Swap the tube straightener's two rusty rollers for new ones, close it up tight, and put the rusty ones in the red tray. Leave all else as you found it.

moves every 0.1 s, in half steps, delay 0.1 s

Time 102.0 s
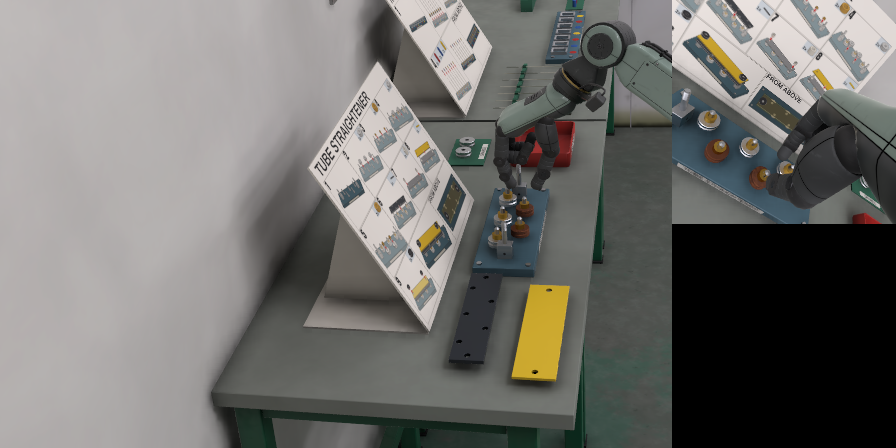C527 R559703672495600501403495525010t520536649i521577650m508553590r487548580e653681618

R498538496
R498540496
R499534498t499502500i500498500
R502522499t500505500i501495500
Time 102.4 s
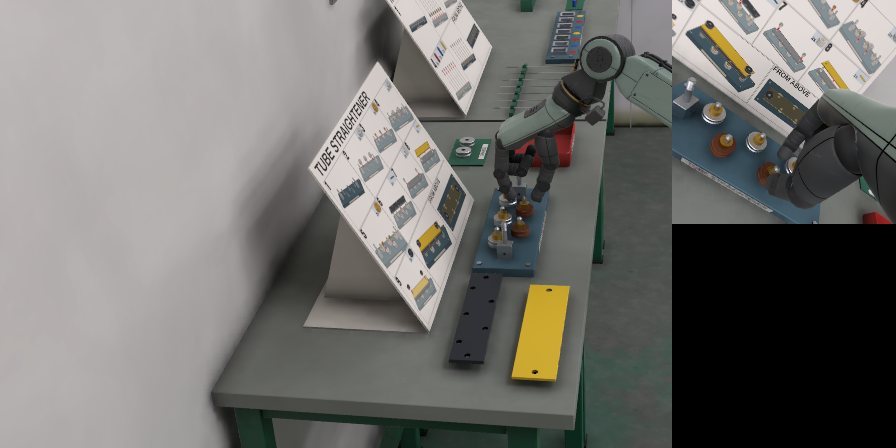C527 R558711672495600501403495525010t520536649i521577650m508553590r487548580e655681616

R502508499i501495500
Rt500505500i500499500
Rt500505500
Rt500503500i500498500
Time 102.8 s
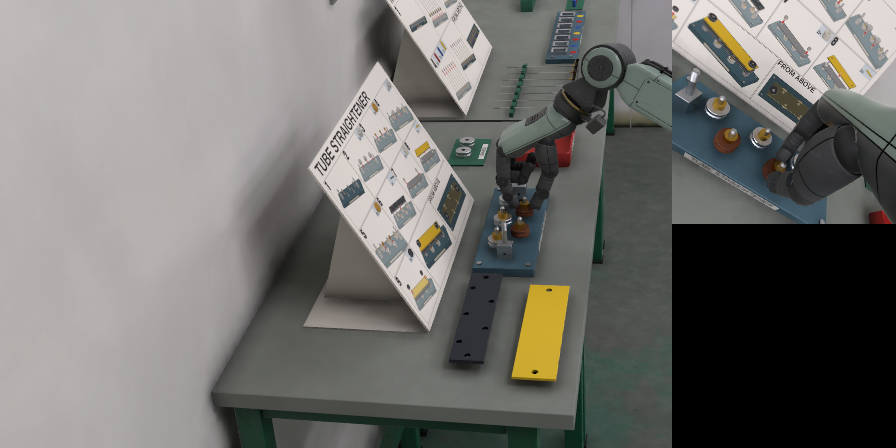C527 R559712671495600501403495525005t519539649i521574650m508553590r487548580e655681615

R498504501t501505499i501494499m500500499r500500499
Rt501509497i502489497m500499496r500500496
Rt501510497
Rm500500496r500500496
Rm500500496r500500497
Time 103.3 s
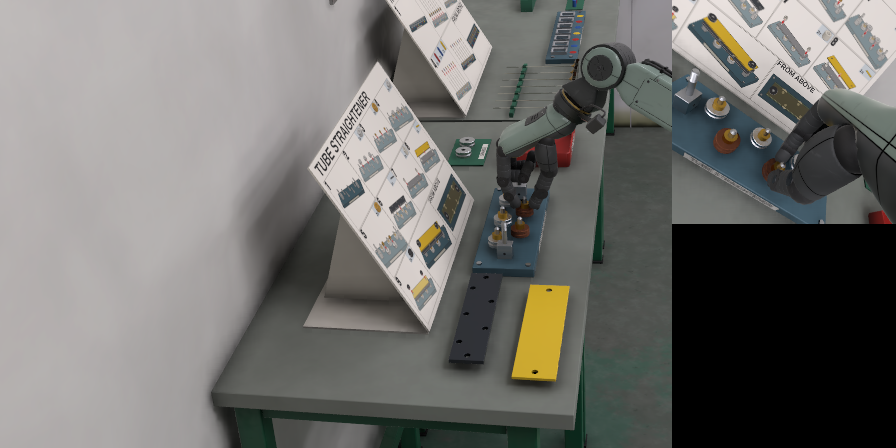C527 R559712672495600501403495525002t520540649i522570650m508552586r487548576e655681616

R500502500m500500496r500500497
R500490500m500500496r500500497
R500474500m500500496r500501497
R498462501
